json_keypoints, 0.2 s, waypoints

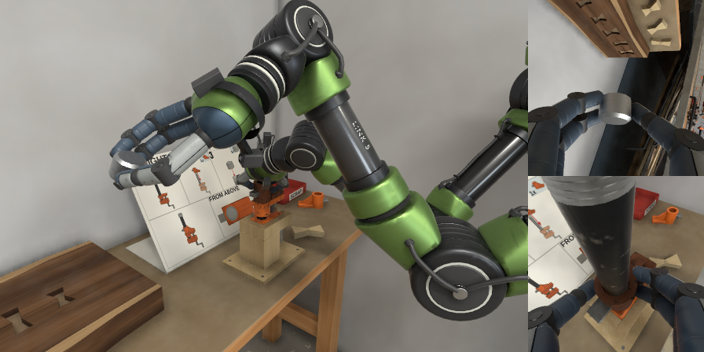R 692 -237 222, 14 -75 -65, -98 -18 0, 36, tips 0 -27 144, 12 26 146, -12 27 146. L 786 225 415, 85 21 -49, -36 90 -24, 26, tips 0 22 145, 12 -22 146, -12 -20 146. Base. Camera 611 558 528, 9 -94 -33, -100 -10 1
{"right": {"points": [674.8, -147.2, 299.8, 719.4, -231.8, 222.1, 664.0, -242.2, 222.0], "thumb": [0.0, -27.1, 144.5], "index": [11.5, 25.8, 146.0], "middle": [-11.5, 27.0, 146.0]}, "left": {"points": [684.0, 199.6, 473.3, 777.4, 245.4, 409.2, 794.0, 204.2, 420.3], "thumb": [0.0, 22.1, 144.7], "index": [11.5, -21.8, 145.6], "middle": [-11.5, -19.9, 145.9]}, "base": [0.0, 0.0, 0.000]}

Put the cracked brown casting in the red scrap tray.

{"right": {"points": [673.9, -146.8, 304.9, 711.3, -232.8, 227.2, 670.6, -240.4, 227.1], "thumb": [0.0, -1.1, 134.5], "index": [11.5, 5.8, 140.0], "middle": [-11.5, 6.0, 140.0]}, "left": {"points": [683.7, 199.9, 473.5, 779.8, 238.8, 411.3, 791.0, 211.2, 418.8], "thumb": [0.0, -0.8, 136.2], "index": [11.5, -0.5, 137.1], "middle": [-11.5, 0.3, 138.0]}, "base": [0.0, 0.1, 0.000]}
